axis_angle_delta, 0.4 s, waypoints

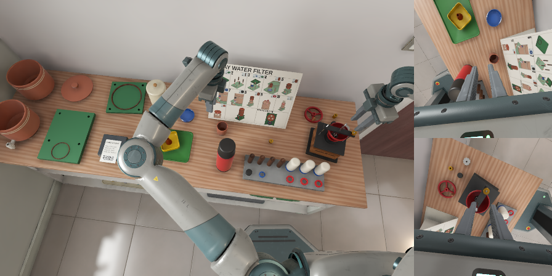R 575 -196 956, 0 0 -100, -100 -9 0, 33. L 631 355 1000, 0 0 -100, 94 -33 0, 25. Base. Camera 140 375 1827, 40 0 -92, -1 -100 0

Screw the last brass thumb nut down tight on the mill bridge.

right position: 1.3 10.4 0.5; rotation: 0.00 0.00 1.00 49.6; gripper: 3.3
left position: 0.1 0.1 -0.1
base: 0.0 0.0 0.0
